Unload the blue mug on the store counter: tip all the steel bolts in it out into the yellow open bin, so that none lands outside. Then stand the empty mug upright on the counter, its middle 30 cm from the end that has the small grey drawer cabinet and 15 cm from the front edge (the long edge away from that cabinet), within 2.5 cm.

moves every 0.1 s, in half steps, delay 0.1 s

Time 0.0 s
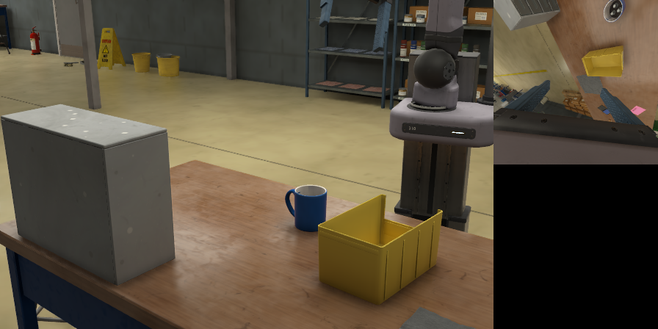C518 R553537579479576438588543522128e632494665

hold
R495510497501498504500
R485526495502494511500
R477546491504490520500
R468566488505486527500
R465578490506486532500
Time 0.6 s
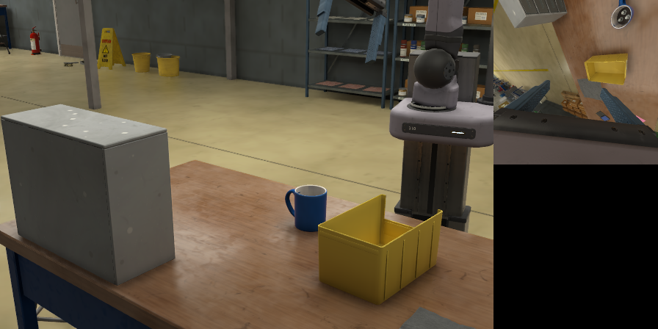C518 R550545578474574439581552528128e631494665

R466584495509488532500
R472586501512488532500
R477590504512488532500
R482590510515488529500
R486588515518488530500
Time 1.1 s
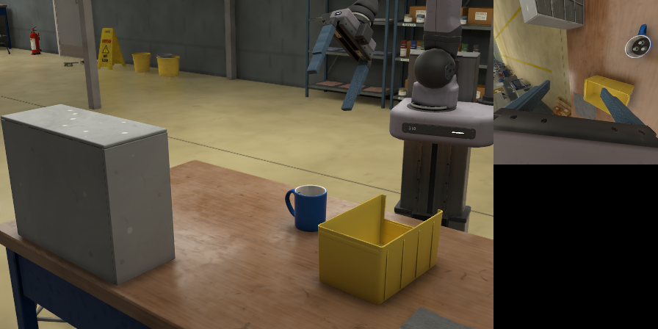C518 R542569577459570442558569543128e629494663

R492584518521488527500
R496578520522490526482
R500572521524488524500
R501568523525488520500
R503564524527488519500
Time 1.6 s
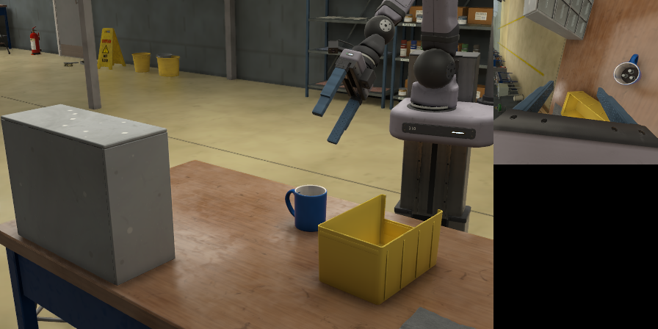C518 R541590583448570451535569563110e623494659

R504560526529488518500
R505554524530490516500
R505554524532488515500
R508552525532488512500
R508548525532488512500
